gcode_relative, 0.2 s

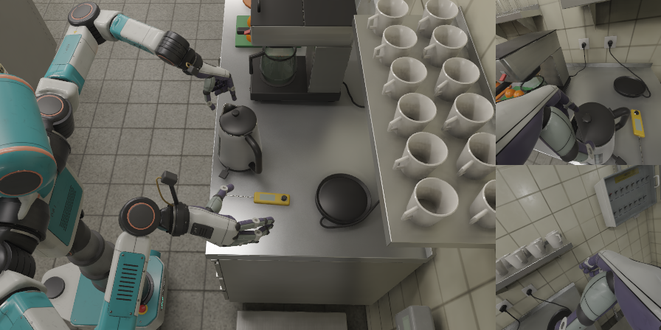R 545 -74 463, 60 65 -45, 74 -67 1, 93, tips 15 -10 122, 21 103 119, 4 105 123, -13 105 119, -28 101 98. L 457 354 274, 16 -42 -89, -82 -56 11, 35, tips 15 -10 122, 15 -85 123, 7 -36 87, -9 -31 79, -18 -32 70. Camera 562 -417 1215, -3 50 -86, 100 2 -2

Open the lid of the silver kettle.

T2 G91 G1 X-4.1 Y13.2 Z1.5 A-5.1 B-6.3 C0.3 S35.8
